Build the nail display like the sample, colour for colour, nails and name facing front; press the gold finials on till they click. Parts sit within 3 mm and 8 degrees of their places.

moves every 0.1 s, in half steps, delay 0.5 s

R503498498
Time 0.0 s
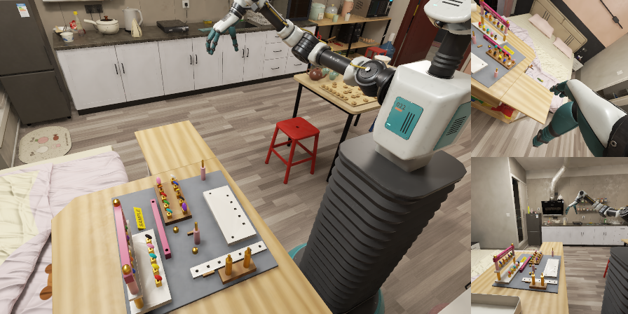C538 R493589543500600500411500455096t515488623i521606624m504606625r487607622l472604602e580583544

hold
Ri501500500r500489501l500498501
Ri502500500m501500500r500458494l502476507
Ri502500500m502500500r502437467l506446496
Rm502500500r503450448l507439468
Rl505462455
Rl501489465
Rl500500486
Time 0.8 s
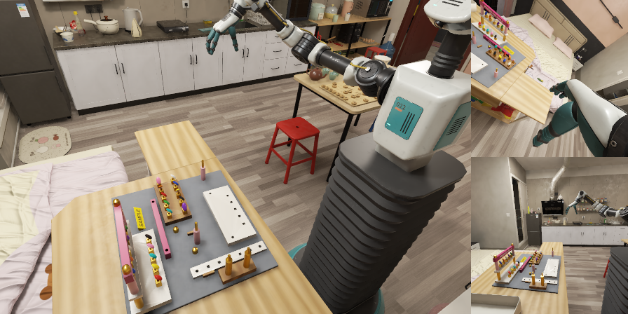C538 R493589543500600500411500455096t515488623i522605624m504606625r487599622l472602603e579584544

Rr500501495l501500495
R505492496l501501497e499496498
R505478496l500501497e495488497
R503458498l500501499e485482491
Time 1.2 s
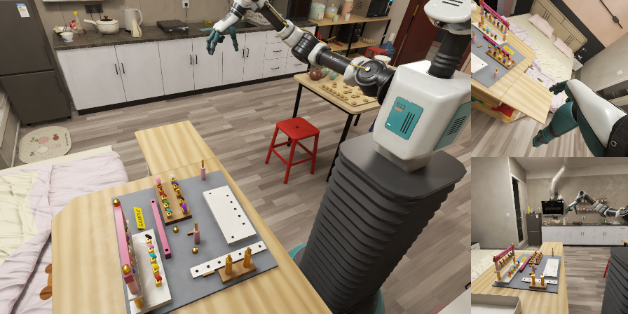C538 R493589543500600500411500455096t515488623i523606624m506606625r490540572l479537570e579584544

R502446496e476478483
R502446496e475472482
R499458496e495460497
R500474497e504466502
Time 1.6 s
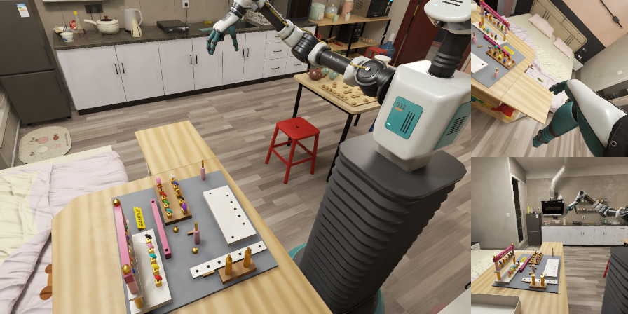C538 R493588543500600500411500455096t515488623i523606624m506606625r490540567l479538561e580583544

Re504484502
hold
hold
R505496496
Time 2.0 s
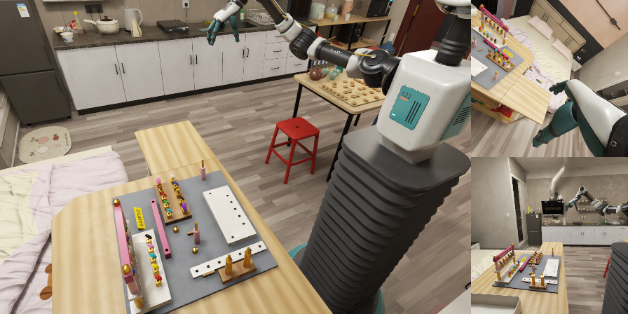C538 R493580543500600500411500455096t515488623i523606624m506606625r490541566l479539560e576579542

hold
hold
B499497507
B498491520
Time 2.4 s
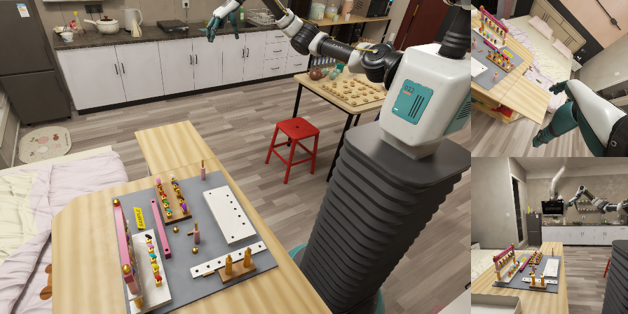C538 R493577543500600500411500454096t515488623i523606624m506606625r490541566l479539560e577574542

B496483535
B494477548
B493472559
B493468568
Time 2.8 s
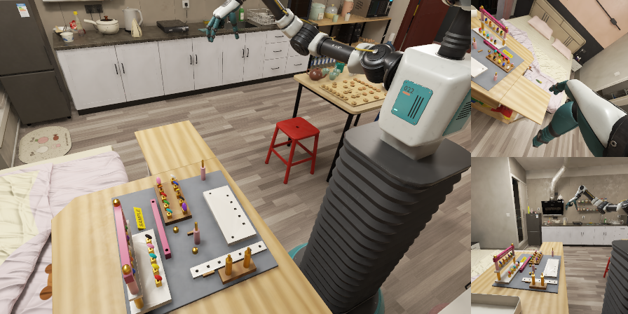C538 R493576543500600500411500454096t515488623i523606624m506606625r490541566l479539560e577574542

B492466573
B492465575
B493466572
B493469566
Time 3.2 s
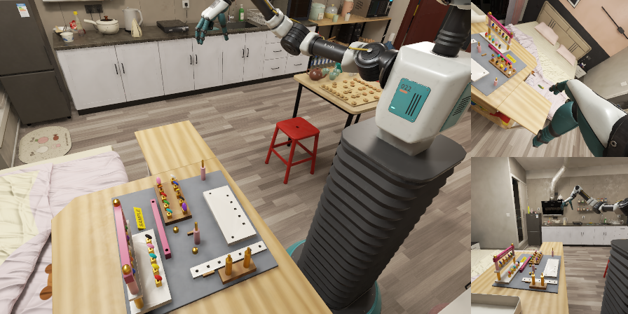C538 R480577532500600500417500445096t515488623i523606624m506606625r490541566l479539560e566574541

B494473558
B495478547
B496485532
B498492517
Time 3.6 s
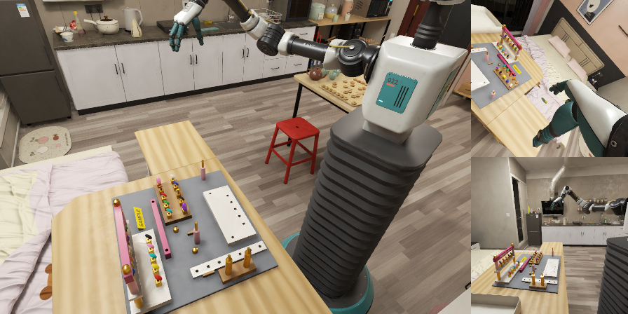C538 R459577509500600500430500428096t515488623i523606624m506606625r490541566l479539560e541574536

hold
hold
hold
hold
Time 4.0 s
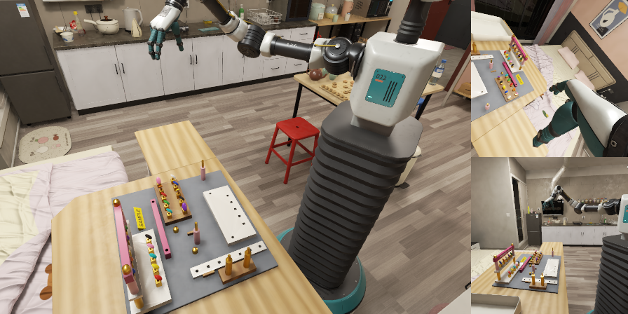C538 R446577489500600500442500418096t515488623i523606624m506606625r490541566l479539560e522574528

hold
hold
hold
hold
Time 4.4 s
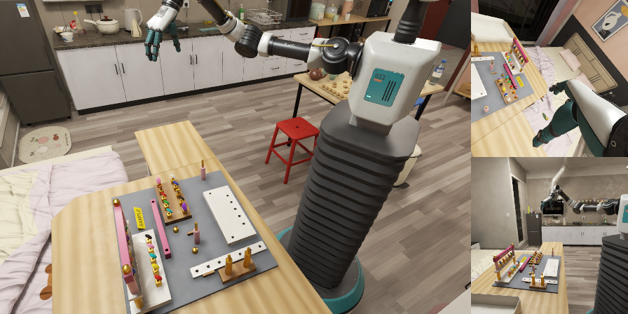C538 R446576486500600500444500417096t515488623i523606624m506606625r490541566l479539560e519574526

hold
hold
R506498498t500501500i500499500m500499500
R508498488t500512501i500485501m500488500
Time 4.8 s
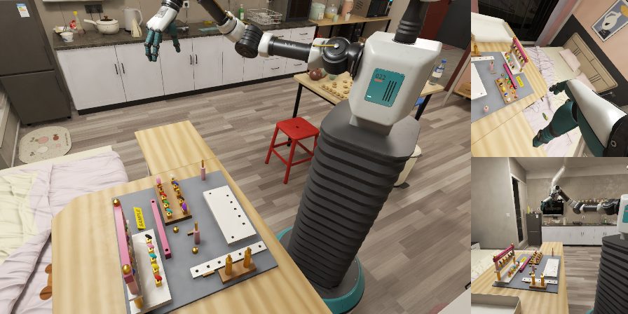C538 R445577486500600500444500417096t515488623i523606624m506606625r490541566l479539560e519574526

R516498472500498500500
R529498446500496500500t500514501i501487500m500488500
R542500421500496500500t500511500i501489500m500488500
R551502398500494500500t500512500i500488500m500488500
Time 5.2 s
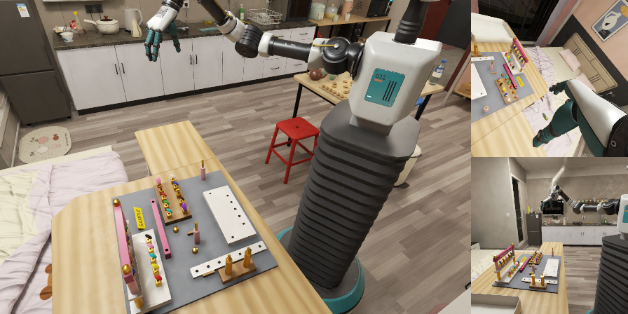C538 R445576486500600500444500417096t515488623i523605624m506606625r490541566l479539560e519574526

R557508383500492500500t500512500i500488500m500488500
R560520376500492500500t500511500i500488500m500488500
R561534375500492500500t500510500i500495500m500488500
R561550375500492500500t500508500i500496500m500495500
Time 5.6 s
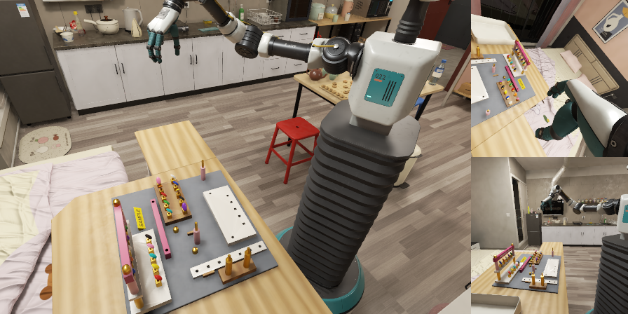C538 R449576479500600500445500416074t515502625i524589625m506593625r490541566l479539560e519575526

R561562377500492500500t500503500i500498500m500496500
R561580377500492500500t500499500i500499500m500499500
R562594376500492500500t501508498i499495499m500494498r500500499l500500499
R561608377500492500500t500501500i500499500m500499500
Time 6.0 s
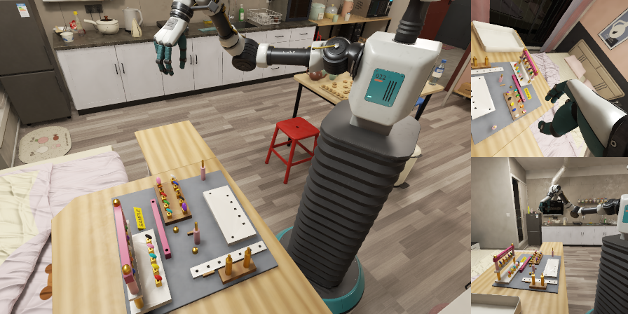C538 R459580456500600500449500414044t515516625i524573625m506577625r490541566l479539560e516584516

R561622375500492500500t500509498i500496499m500496499r500500499l500500499
R560632376500492500500t499498501i500502501m500502501r500500501l500500501
R562640376500492500500r500500501l500500501
R562638379498492501500
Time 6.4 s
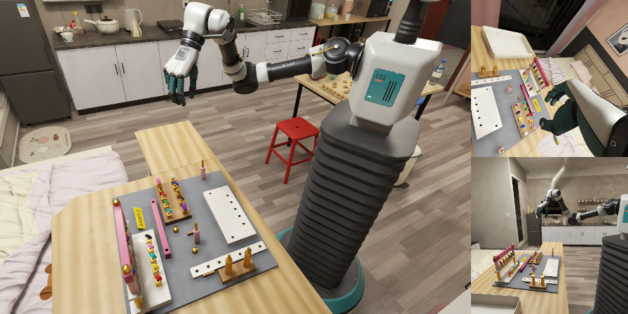C538 R470594431500600500454500411035t515521624i524571625m506571625r490541566l479539560e516600498

R564634378498492501500t500498500i500501500
R562620379498492501500
R561608377500492500500
R559592379500492503500
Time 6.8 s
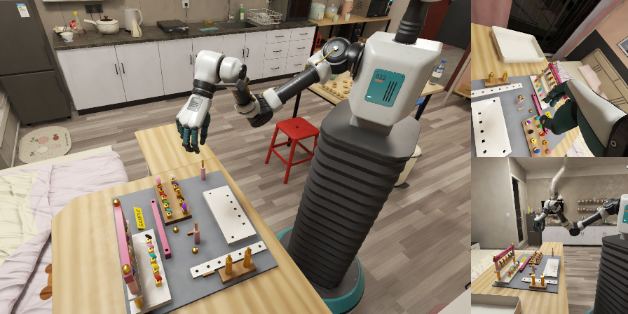C538 R481619406500600500459501409028t515526624i523569625m506569625r490540566l479539560e528621474

R556574387500494503500
R548560403498494501500
R535544426498496501500
R522530457
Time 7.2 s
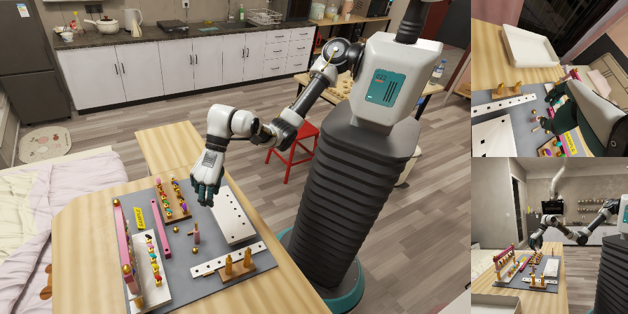C538 R493645382501600500464500407033t515523624i523571626m506570625r490540566l479539560e548633455

R511516478
R503506495498500501500
hold
hold
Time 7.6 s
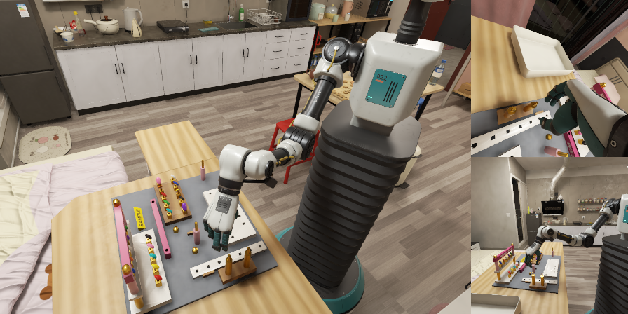C538 R503661360501600501469501405033t515523624i523571626m506570625r490540566l479539560e561631440

hold
hold
hold
R503494500
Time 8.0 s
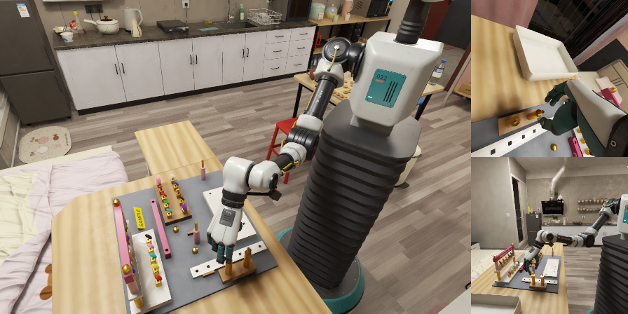C538 R505665356500600500469500405033t515523624i523571626m506570625r490540566l479539560e563629437

R504492502
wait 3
R504506502
R505520503
R507544502
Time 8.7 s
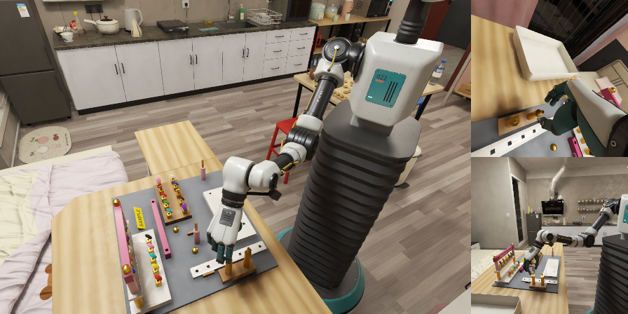C538 R505664356500600500469500405033t515523624i523571626m506570625r490540566l479539560e563630437

R507562502
R504574502
R502570503
R501554502
R503534500t500505500i500494500m500495500
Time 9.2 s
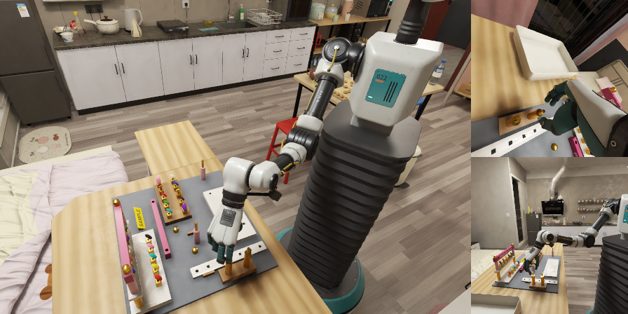C538 R505665356500600500469500405033t515523624i523571626m506570625r490540566l479539560e564630437

R503514500
R503504500t500505500i500494500m500495500
Rt500504500i500494500m500495500
Rt500504500i500494500m500495500
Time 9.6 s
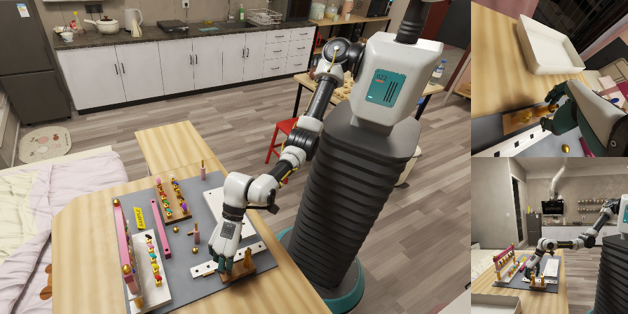C538 R506680356500600500469500405033t515523624i523571626m506570625r490540566l479539560e564632438

Rt500504500i500493500m500495500
Rt500504500i500493500m500494500
Rt500501499i500498499m500499499
Rt501506498i499497498m500498498r500500498l500500499
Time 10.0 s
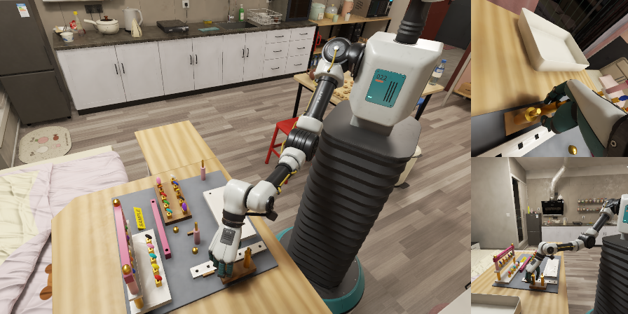C538 R506685356500600500469500405023t515528624i523565626m506566625r490540566l479539560e564632439

Rt501511497i499496498m500496498r500500497l501500497
R504490502t501512497i499495498m500495498
R504476502i499494498r500500497l501501497
R503460500m500494498r500500497l501500497
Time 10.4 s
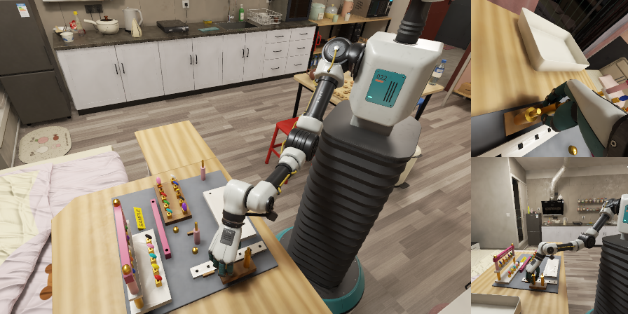C538 R506685356500600500469500405014t515530625i524559626m506561626r490540566l479539560e564632438

R503448500r500500497
R501452507t501511497r500500497l500500498
R499468518500502500500
R491488540500504500500r500501497l500500498
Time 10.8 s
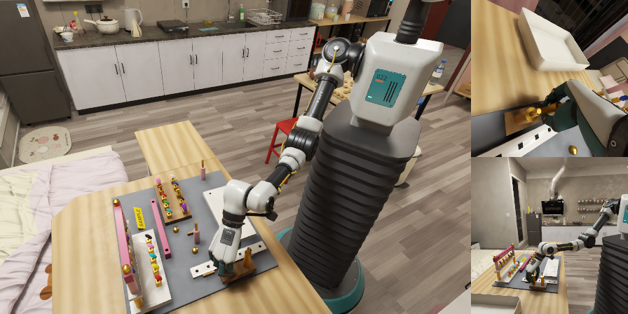C538 R506685356500600500469500405013t515532624i524559626m506561625r490540564l479539558e564632439

R485494565500506500500
R477496593500508500500l500501498
R473496614500510500500r499501498
R469498625502512499500
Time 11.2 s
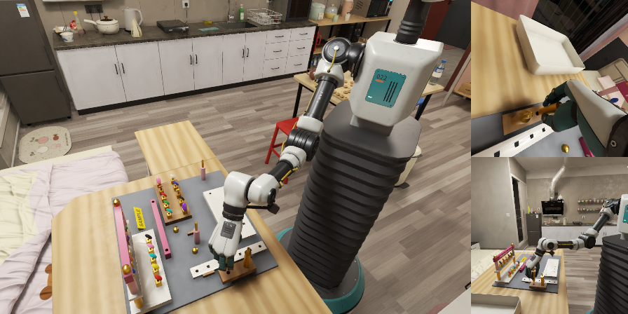C538 R506677356500600500469500405012t515532624i524558625m506560626r490540560l479539555e565632439

R470498626502512499500
R470496626500512500500r500502499l500501499
R470496626500512500500
R468496630500512500500
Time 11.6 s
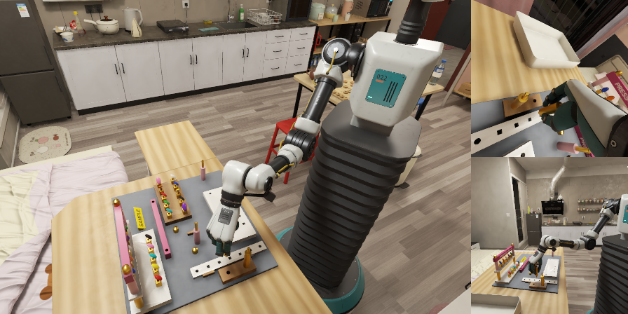C538 R503676368500600500465500406012t515532624i524558625m506560626r491541558l479540552e564639448

R468496630502512499500
R470498626502512499500
R471498618500510500500
R478498597500508500500
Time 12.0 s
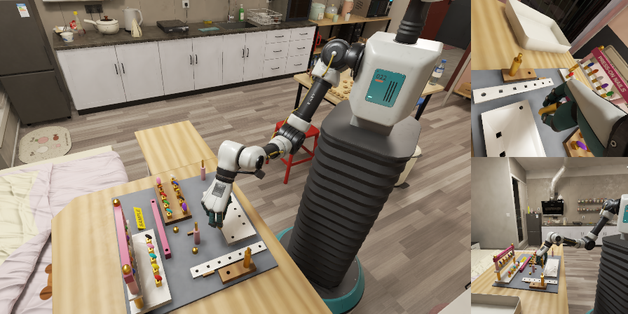C538 R497676393500600500458500409012t515532624i524558625m506560626r490542556l478541551e560647470

R483500572500508500500
R489506544
R496514521
R499514506
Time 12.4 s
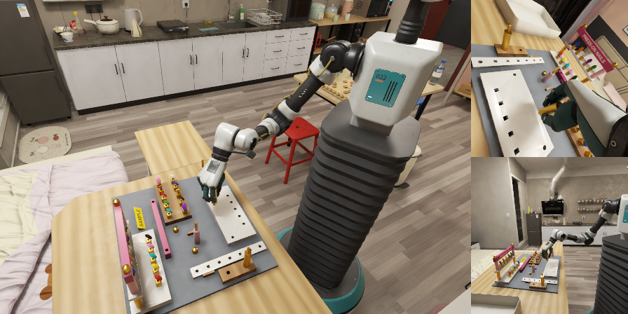C538 R491676416500600500451500413012t515532624i524558625m506560626r490543556l478542551e552644500

hold
hold
hold
hold
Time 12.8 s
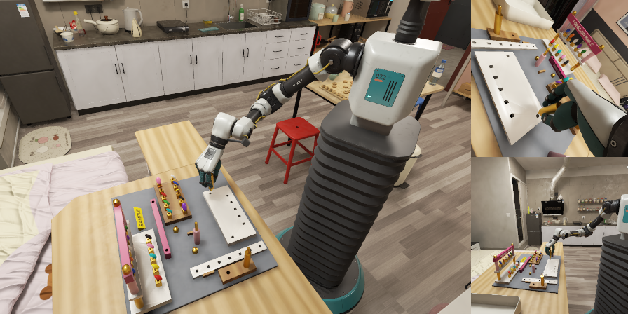C538 R487677435500600500446500416012t515532624i524558625m506560626r490543556l478542551e545633521

hold
hold
R500498497
hold
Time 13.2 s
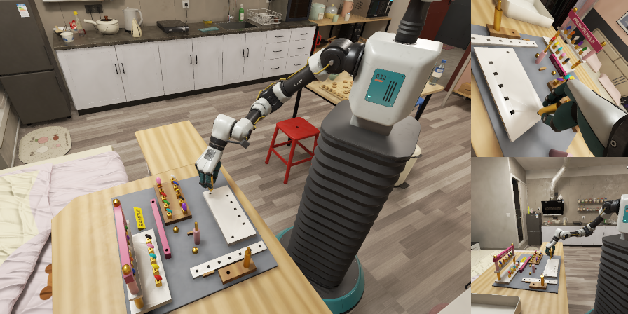C538 R486679436500600500446500416012t515532624i524558625m506560626r490543556l478542551e546633522

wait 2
R503496498502500499500
R502494496503500498500
R501494494508500497500
R501494494509500495500
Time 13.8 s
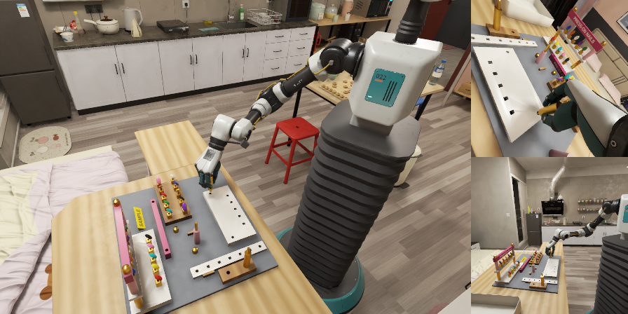C538 R486679436500600500446500416012t515532624i524558625m506560626r490543556l478542551e546633521

R501496494508500494500
R501494494506500495500
hold
hold
R503498500
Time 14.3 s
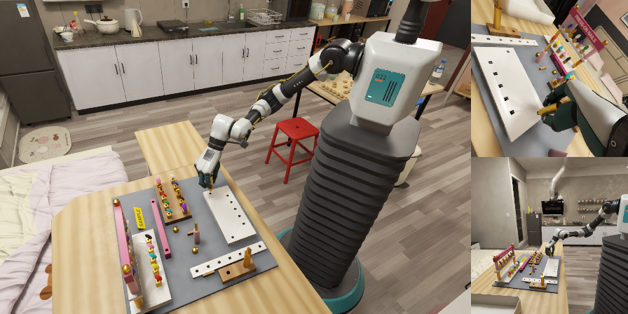C538 R486678436502600502446503416012t515532624i524558625m506560626r490543556l478542551e546634519

hold
hold
R502498499
R502500499500500503500
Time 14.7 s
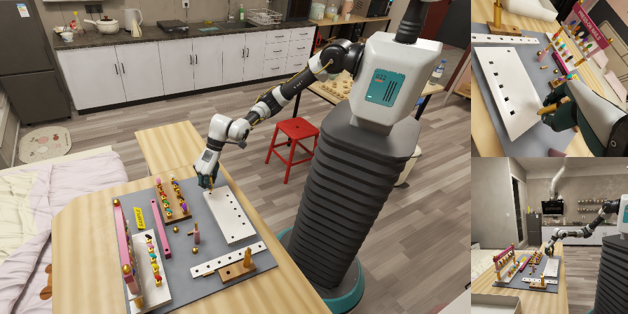C538 R486678435505600506446508416012t515532624i524558625m506560626r490543556l478542551e545635516

R503502500
R504504499500500503500
R503504500500500503500m500493497
hold
R502502499
R502504499
R502508499
